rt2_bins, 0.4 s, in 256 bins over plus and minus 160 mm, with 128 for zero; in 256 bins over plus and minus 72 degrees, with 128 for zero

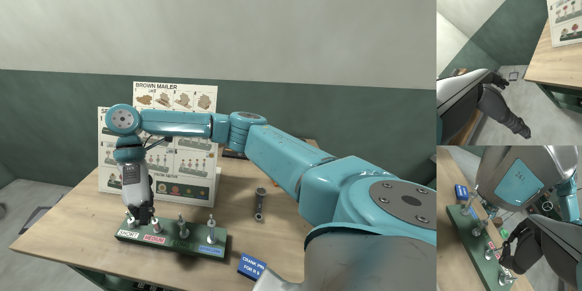R 435 -106 939, 0 0 -100, -83 56 0, 6, tips 18 32 107, 18 60 109, 6 44 63. L 516 235 1001, 0 0 -100, -100 0 0, 96, tips 15 12 123, 21 -106 124, 4 -106 125. Base. Head -46 36. Camera 158 -63 1307, 56 -58 -59, -72 -70 0

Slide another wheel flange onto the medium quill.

0 129 129 125 128 128 128 255 128 128 128 128 127 127 128 129 128 128 128 128 128 128 128 0 128 128 128 128 128 128 128 128 128 128 128 128 128 128
